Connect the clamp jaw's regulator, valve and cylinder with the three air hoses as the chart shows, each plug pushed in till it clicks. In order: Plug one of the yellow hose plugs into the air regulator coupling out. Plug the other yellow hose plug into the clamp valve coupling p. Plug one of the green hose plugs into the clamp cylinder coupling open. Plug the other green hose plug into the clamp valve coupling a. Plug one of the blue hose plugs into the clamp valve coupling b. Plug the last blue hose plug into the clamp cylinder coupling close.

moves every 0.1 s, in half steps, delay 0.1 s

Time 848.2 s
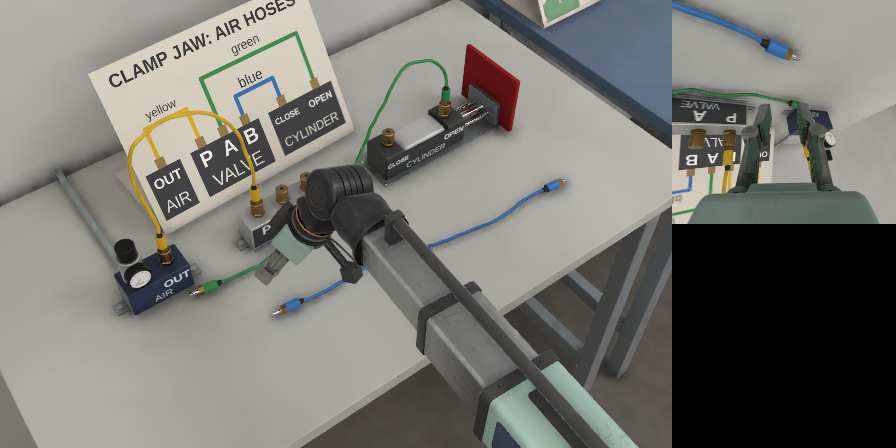C549 R467751447453587512459490409032e508701419

R415526477524414487500
R418522508521416490500
R426520539518422493500
R434518559516430496500
R447514563514442497500
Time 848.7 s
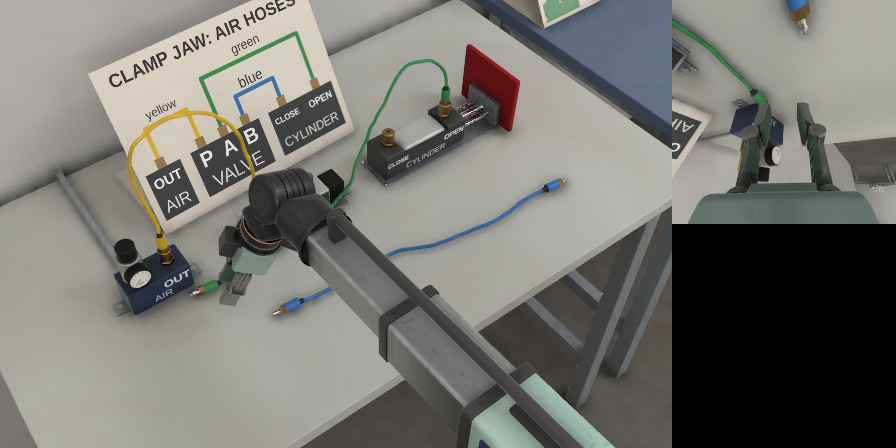C549 R451756444457590499517507402032e490704425

R457512556510454499500
R473508538507472499500
R486504520
hold
R499500501501498501500
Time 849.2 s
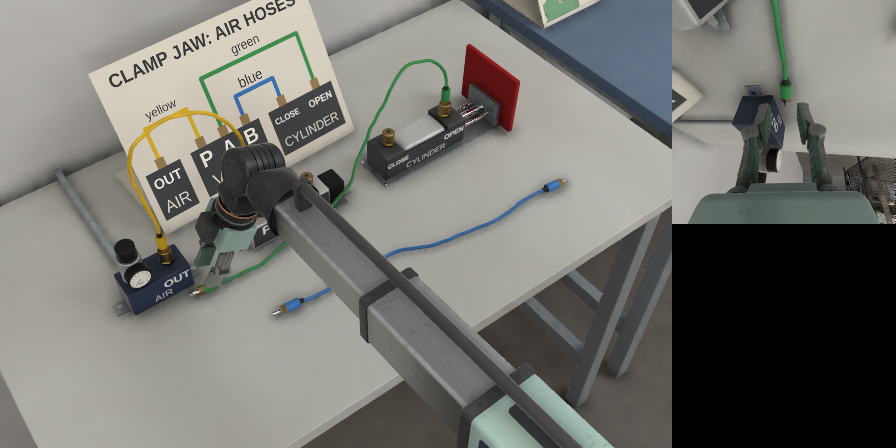C549 R443758454460591493545513412032e480706438

hold
hold
hold
R499520499500500500491
R496538496
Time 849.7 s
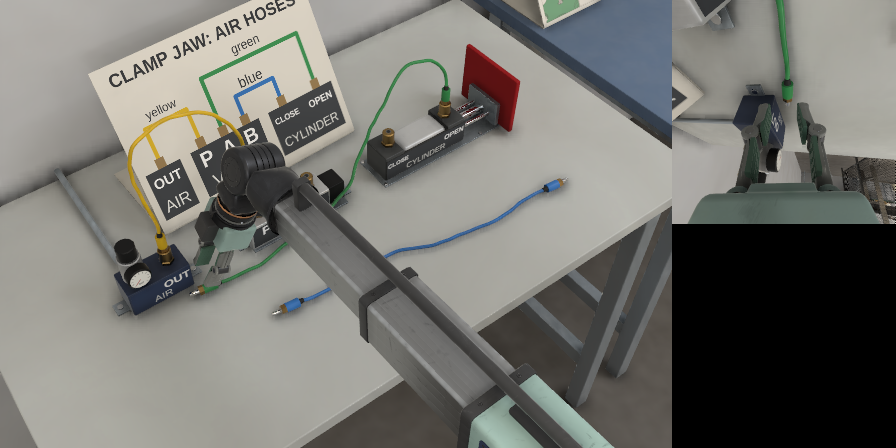C549 R442758454459591493546514412032e480706438

R494546497
R496542499
R499532499
R500526500
hold
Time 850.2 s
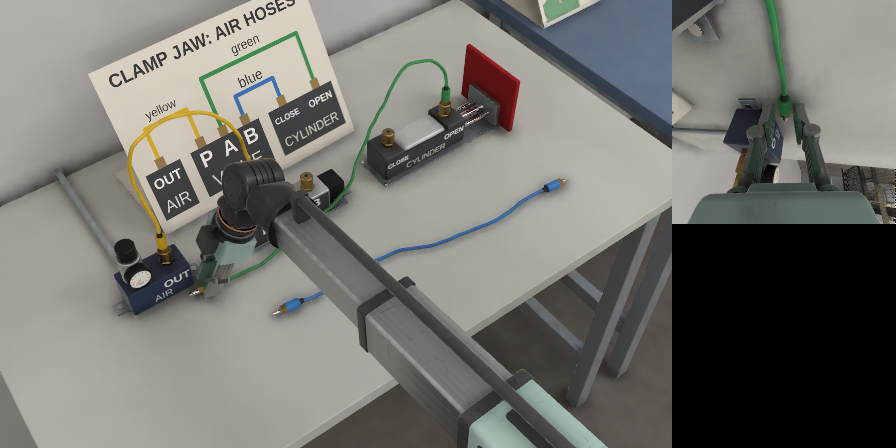C549 R442766454459591493546514412023e480712438

hold
hold
R500504500500500500477
hold
hold
hold
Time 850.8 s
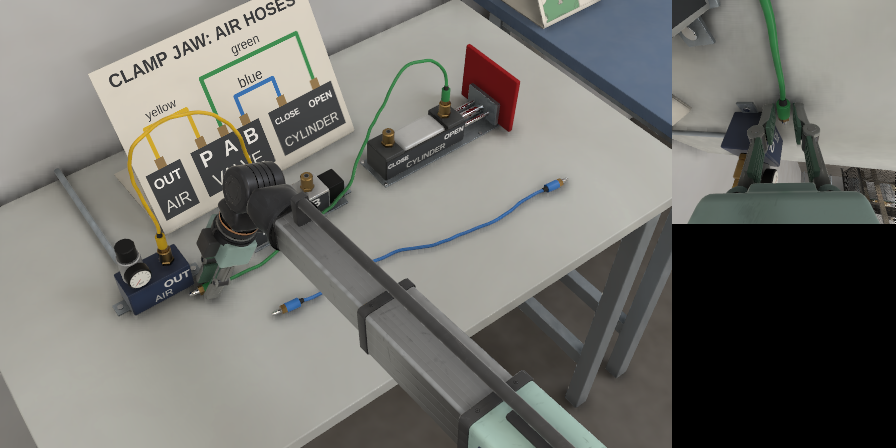C549 R442767454459591493546514412016e480714438

hold
hold
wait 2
R511494486504498501500
R524484468510494501500
R540472444516490502500
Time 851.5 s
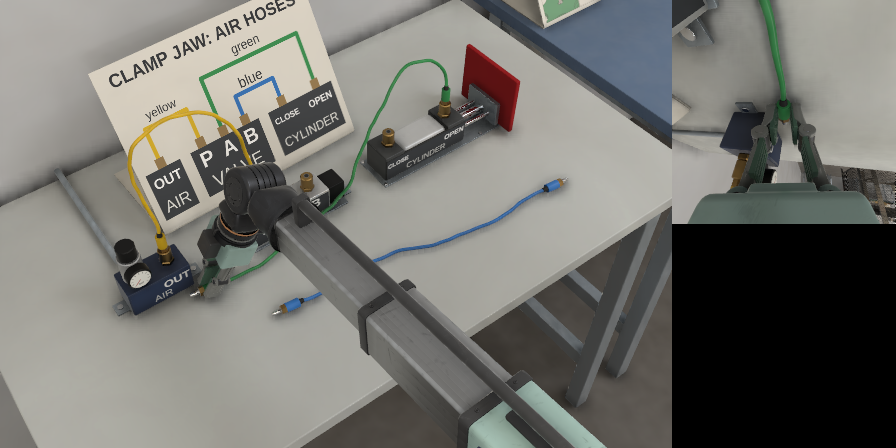C549 R442767453459591494546515413015e480714437

R553460431523486503500
R560450435531480503500
R565444450538474505500
R564440479547468502500
R558442508552466502500
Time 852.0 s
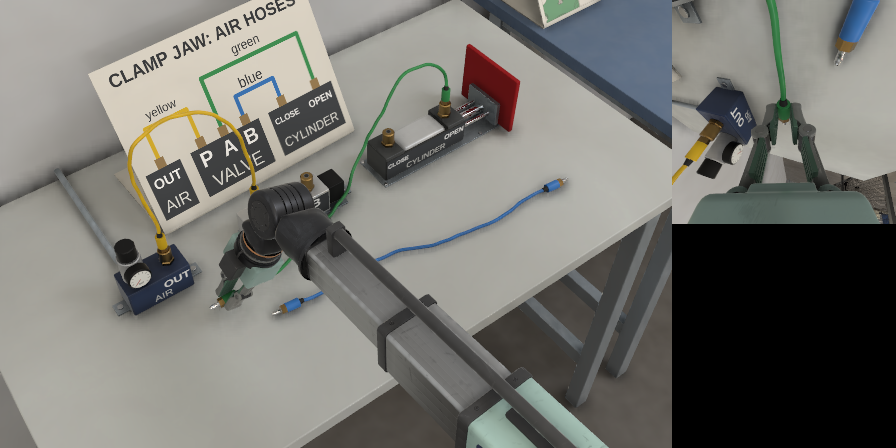C549 R453758441457590506556532424015e492707420

R554444526555464499500
R551446534557464498500
R548444537558466493500
R548444537558468491500
R546446539558468488500
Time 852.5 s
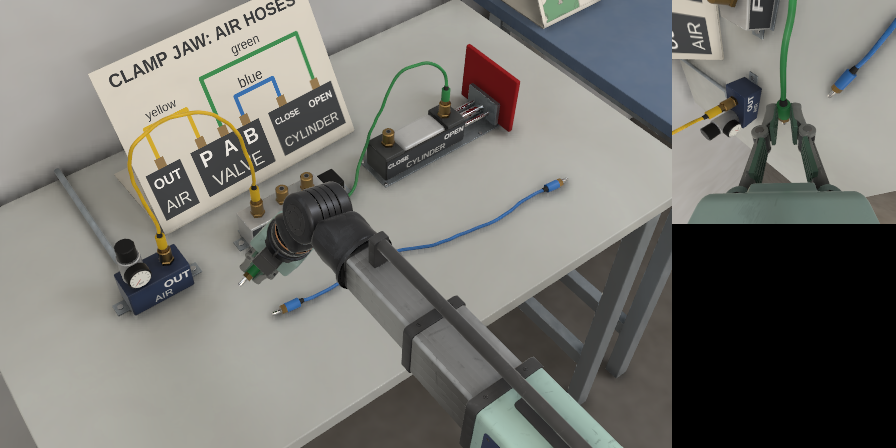C549 R464747446454584529572554457015e504700410

R545450543560468486500
R541454550560470484500
R536460554558472482500
R529468561558474479500
R523474567558476476500
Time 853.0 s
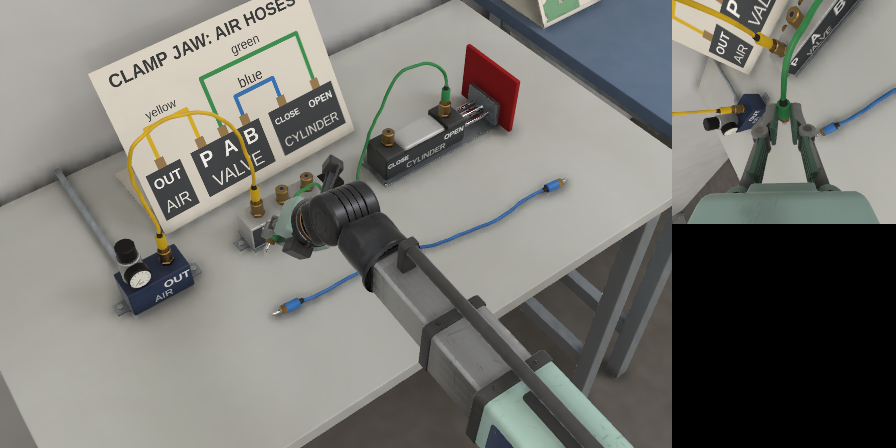C549 R472737456454573551583555497015e512697406

R518482572558478474500
R515486578558478471500
R509490581557480469500
R504496583555482468500
R492504583554484467500
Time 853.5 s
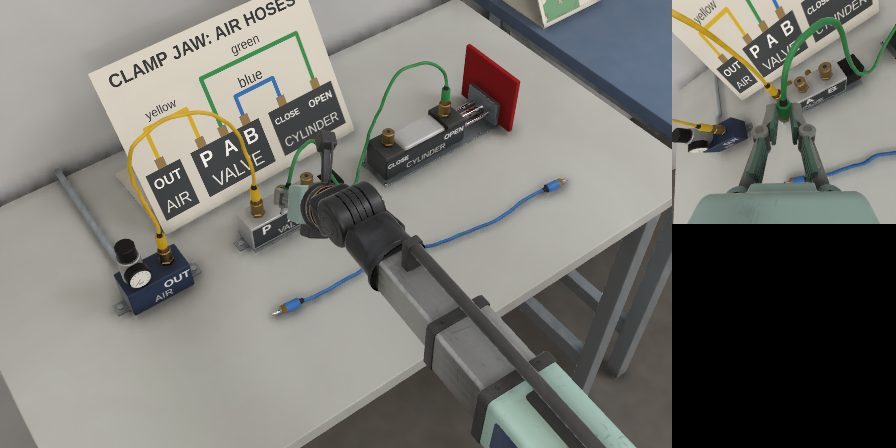C549 R476734471456557570590533529015e514701410

R482512582551488466500
R477516573543490472500
R477516559534492478500
R484510538523496486500
hold
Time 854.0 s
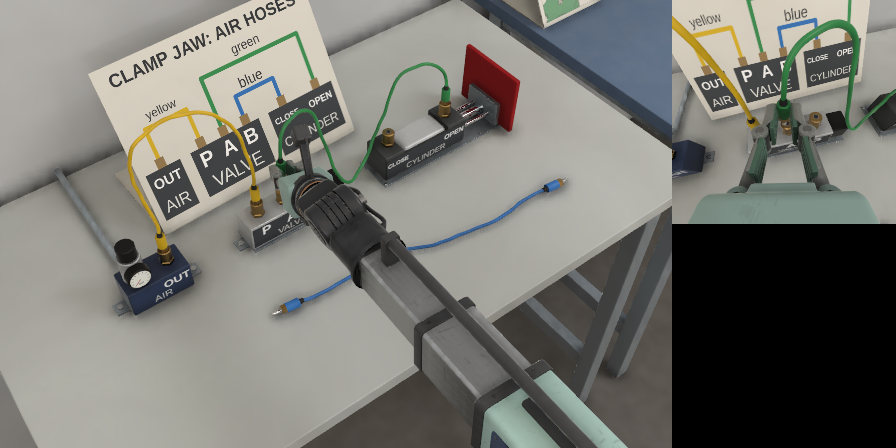C549 R472736486460542582591503542015e509710418

R496502507
hold
hold
hold
hold
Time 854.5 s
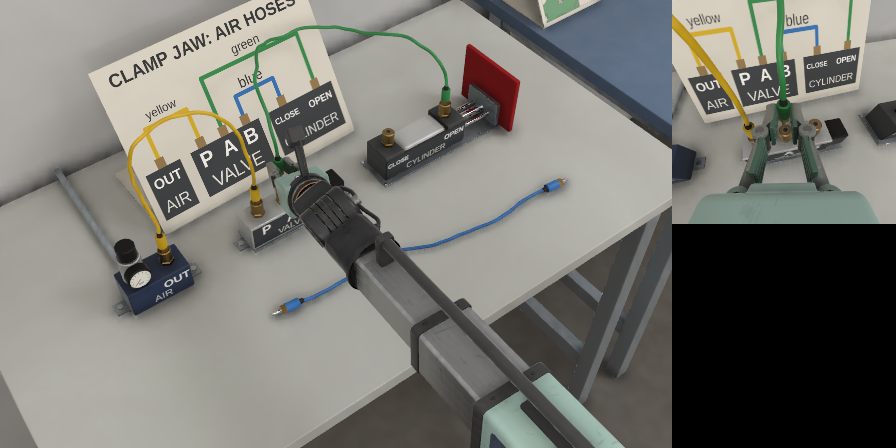C549 R472737488461540583591500542015e507712419

hold
R501508499
R501518499
R503524500501500501500
R501526501
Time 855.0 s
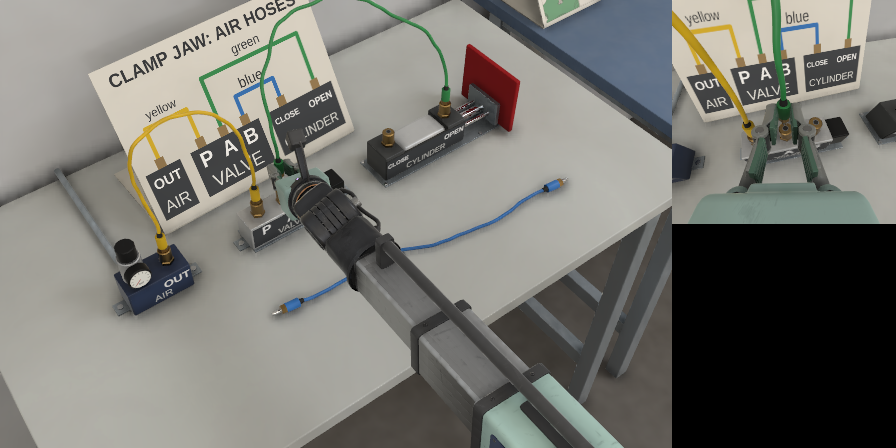C549 R472738487461540583591500542015e507713419

R500526500
R500526500
R500524500
R500524500
R500526500
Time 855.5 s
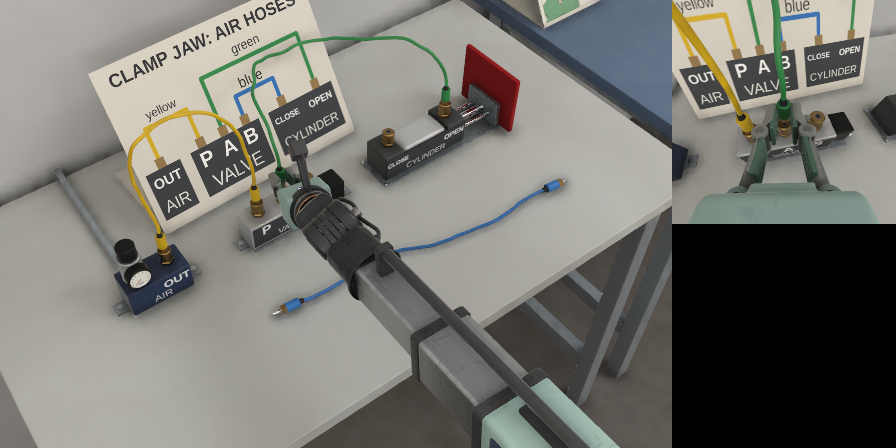C549 R472743487461539583591500543015e507718419

R500528500499500499500
R500528500
R500528500
hold
hold
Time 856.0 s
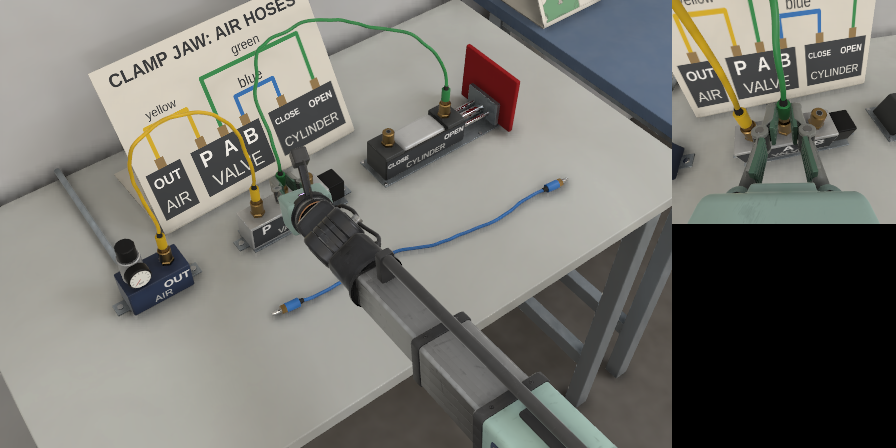C549 R472746487460537584590500543015e508721419

R500508500
R500502500
R500498500
R500496500
hold
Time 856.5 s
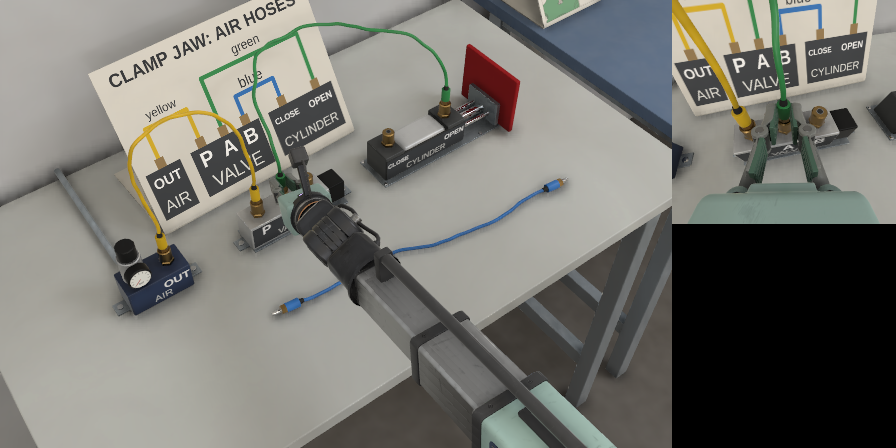C549 R472746487461538583590500543015e507721419

hold
hold
hold
R501496499500500500511
hold
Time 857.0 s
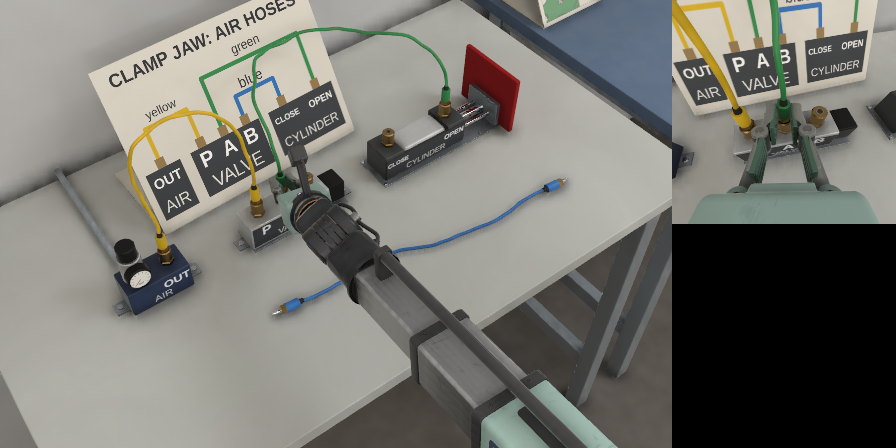C549 R472746488461539583591500543015e507720419

hold
hold
R500502500
hold
hold
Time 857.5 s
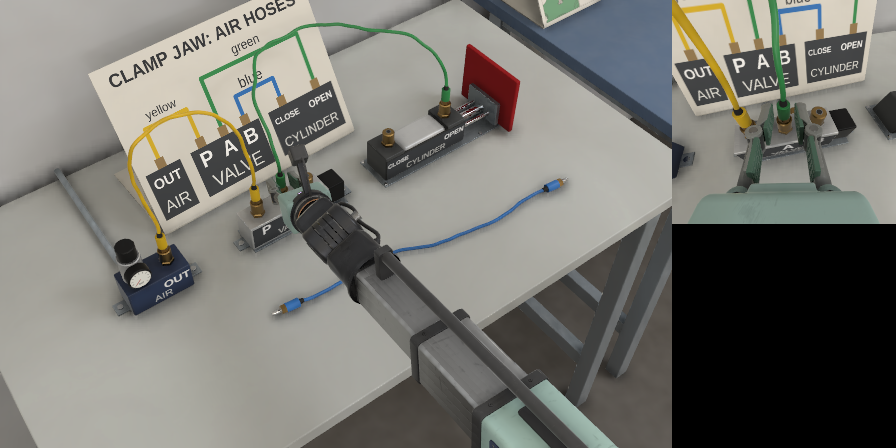C549 R472746487461539583590500543026e507720419

hold
hold
hold
R509494483496500499500
R517484463493500496506
R529474438486500494500
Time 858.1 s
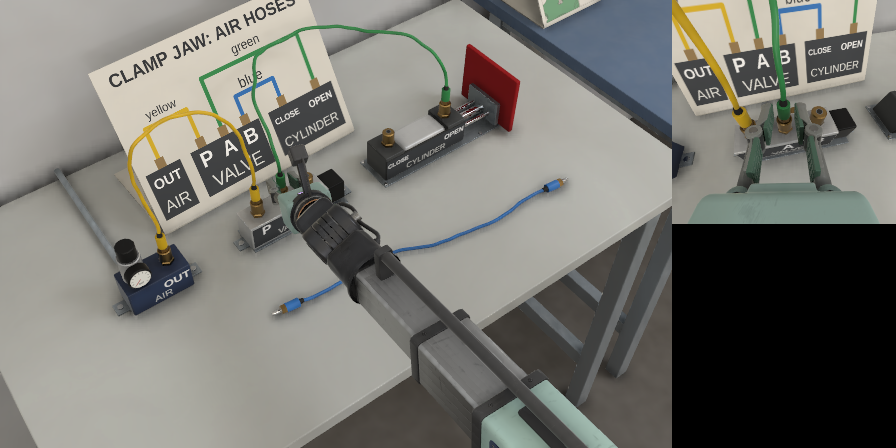C549 R472746487461540583591500543026e508720419

R536470423479500493500
R528480425463506505500
R515494435452512519500
R502508445443518531500
R496512450439522535500
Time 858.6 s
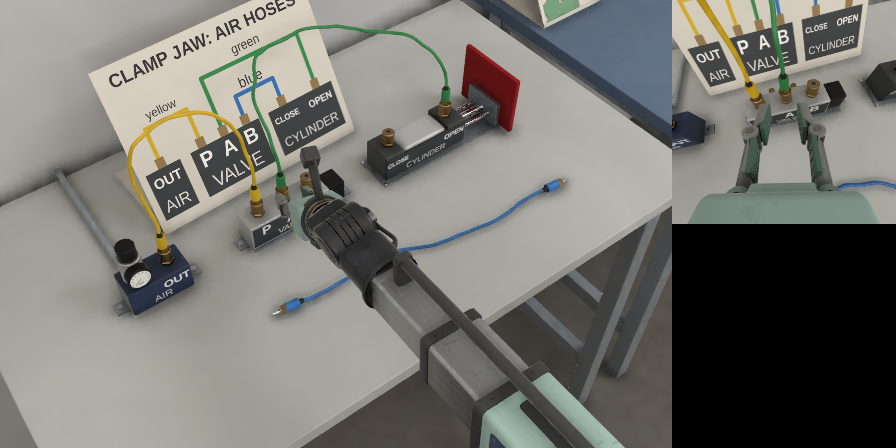C549 R477741474463554576592509539032e512709410

R498514452437524533500
R498514452436528532500
R498514452435530528500
R498514452435532525500
R498512452436534521500
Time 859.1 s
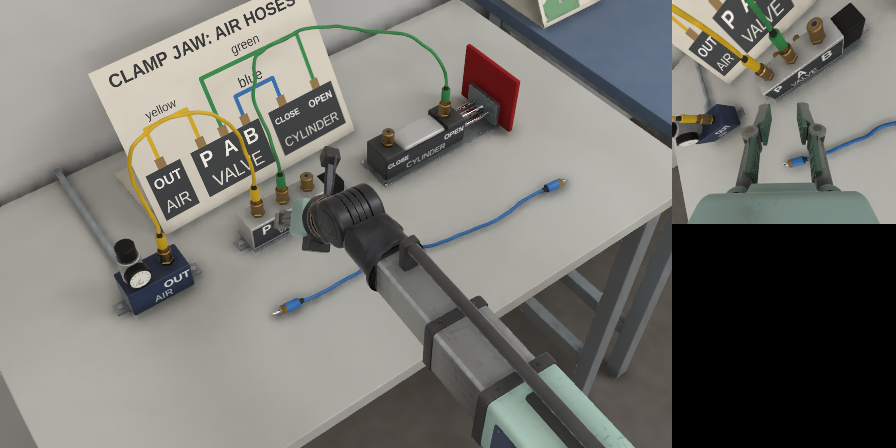C549 R477744464459573555590541512032e514702411

R498514452436536518500
R498514452436538515500
R498514452436540512500
R498512452436542509500
R498512452435542505500
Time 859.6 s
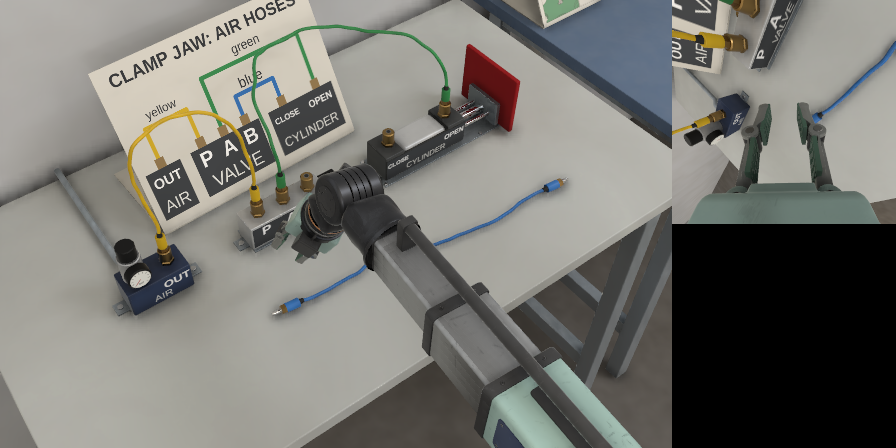C549 R477747454460587529581549468032e513698416

R498518458436544501500
R499526465438544497500
R499538476438544494500
R500546486441542491500
R500546492446538488500
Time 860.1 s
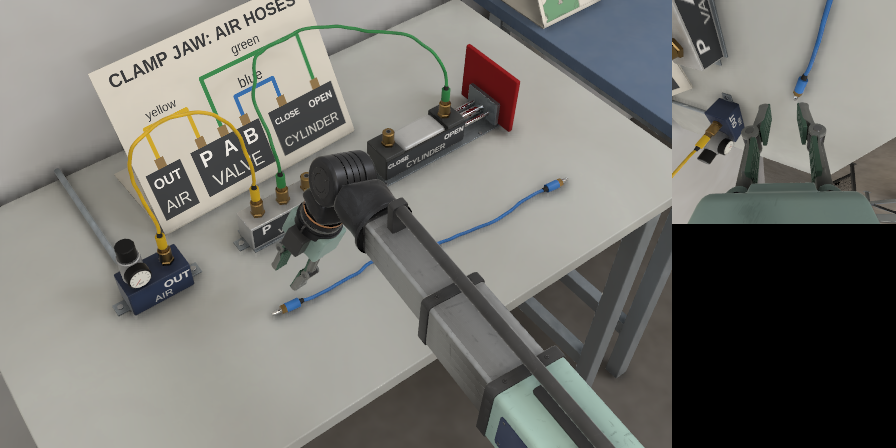C549 R476751446463593501564527428032e510699424

R500540494456532490500
R500526497470522493500
R501514499
hold
hold
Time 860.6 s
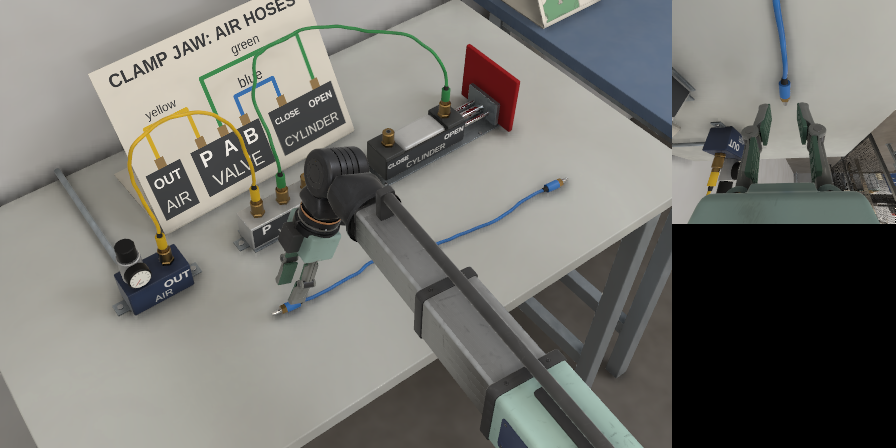C549 R476758445467593482549501413032e507705433

hold
R499520499
R499538499
R497546497
R499540499
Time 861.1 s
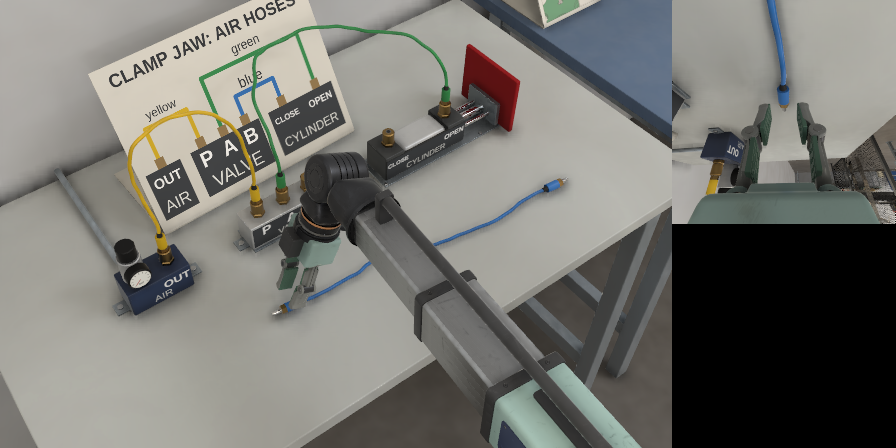C549 R476762444467593482548500412032e507707433

R499530499
R500524500
R500516500
hold
hold
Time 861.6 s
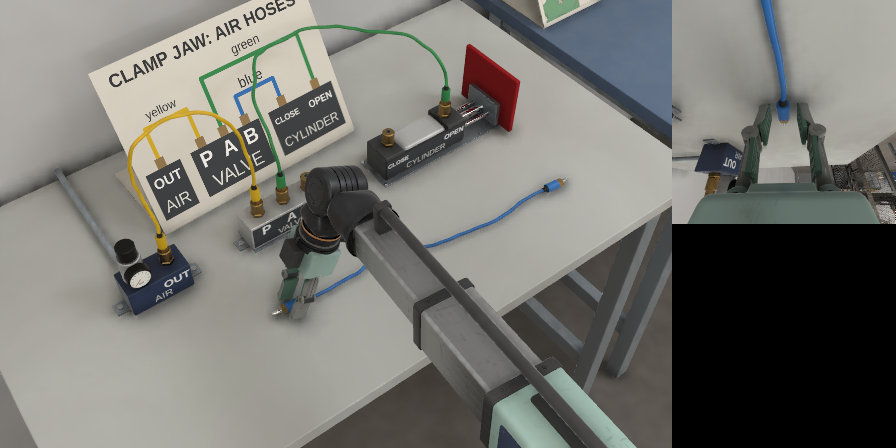C549 R476768444467593482548500412032e507713433

R500500500500500500468
hold
hold
hold
hold
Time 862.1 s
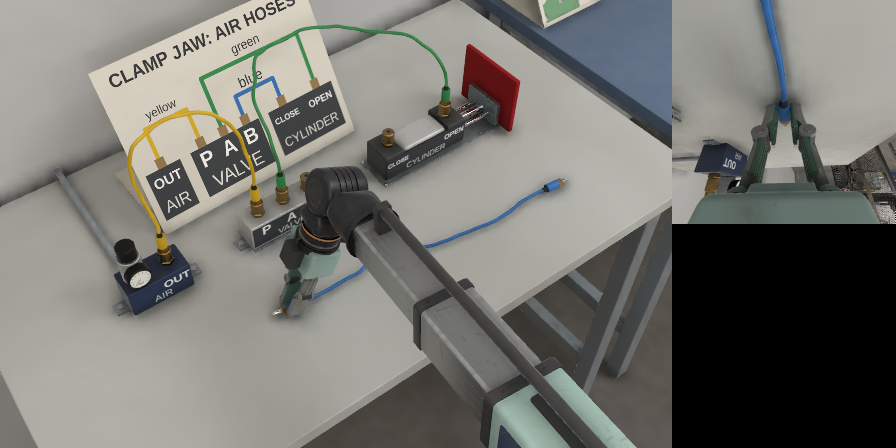C549 R476768444467593482548500412015e507713433

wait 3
R500478500503498500500
R499452501506496500500
R494420508516490504500
R489400517524484507500
R481398524535476510500
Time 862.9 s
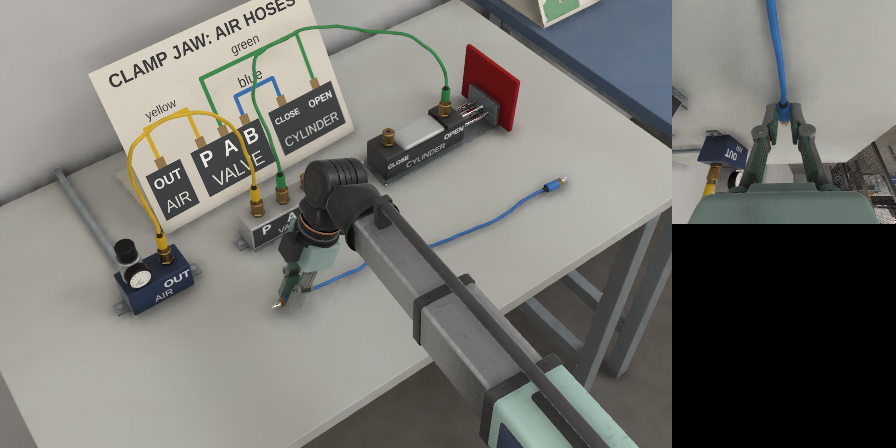C549 R476762445467593484550503414015e507707432

R479410527544470510500
R481430521551466509500
R487446513552466508500
R493458504552466505500
R497464500554468503500
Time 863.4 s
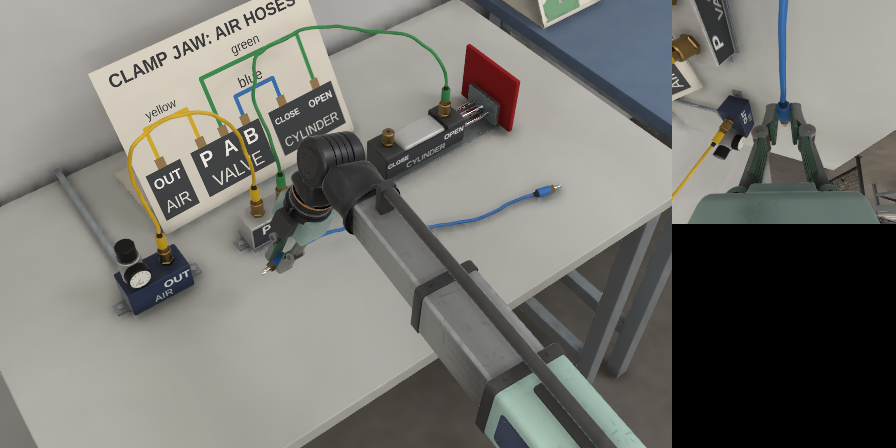C549 R472745449462593504565530430015e507693425

R499468501554468500500
R497470503557468498500
R496472510557468495500
R493476515557470492500
R490478527555470491500
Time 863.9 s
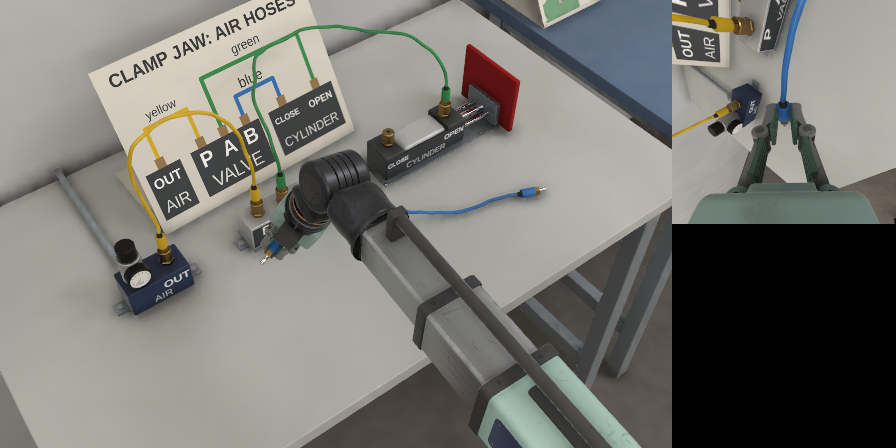C549 R471738450458586529578550462015e509691412

R487482535555472488500
R485484542555474485500
R487488549555476482500
R498488558557476481500
R514490568555478479500
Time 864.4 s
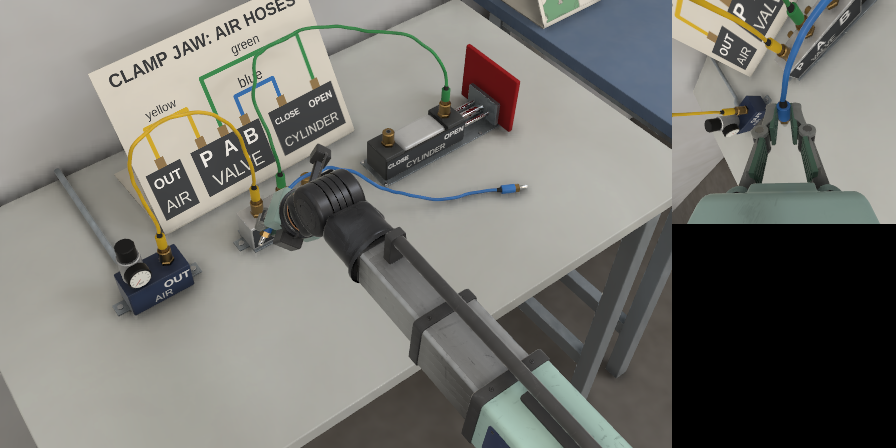C549 R469734458458573554587549502015e507695407

R536492580555480476500
R556496591554482475500
R570500602554484472500
R573502608554486472500
R554510607551488472500
